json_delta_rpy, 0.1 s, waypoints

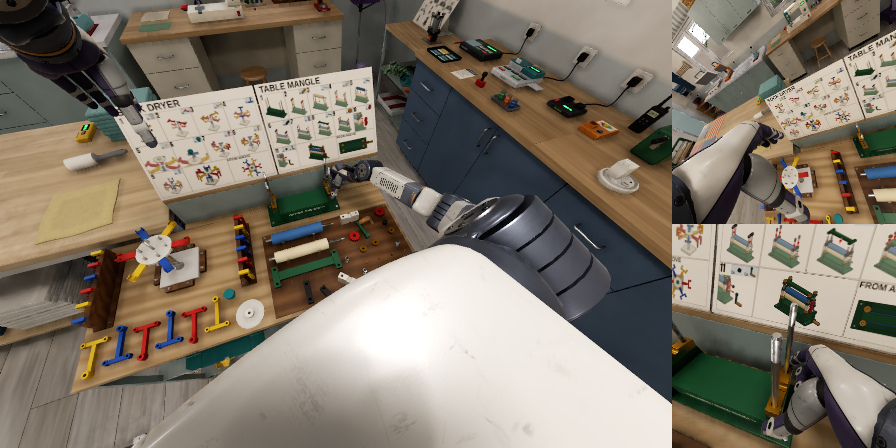R 608 -409 92, 20 49 -85, 93 -36 1, 59, tips 15 -2 125, 14 101 125, 6 44 65, -10 42 57, -22 41 52. L 563 -5 568, 0 0 -100, -100 0 0, 96, tips 15 12 123, 21 -106 124, 4 -106 125, -13 -107 122, -28 -104 102. Base. Head -39 57. Camera 104 -44 782, 42 -34 -84, -63 -78 0

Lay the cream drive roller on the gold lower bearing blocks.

{"right": {"position": {"x": -0.7, "y": -0.8, "z": 0.4}, "rotation": {"roll": -0.4, "pitch": 0.3, "yaw": 0.8}, "grip": 0.64, "thumb": {"thumb_x": 0.0, "thumb_y": -3.0, "thumb_z": -0.1}, "index": {"index_x": 0.9, "index_y": -2.3, "index_z": 0.3}, "middle": {"middle_x": 0.0, "middle_y": -1.0, "middle_z": 7.0}, "ring": {"ring_x": -0.1, "ring_y": -1.0, "ring_z": 4.0}, "little": {"little_x": 0.5, "little_y": -0.9, "little_z": 4.4}}, "left": {"position": {"x": -0.3, "y": -0.2, "z": -0.8}}, "base": {"forward": 0.0, "left": -0.2, "turn_left": 0.0}, "head": {"pan": -1.0, "tilt": -0.7}}
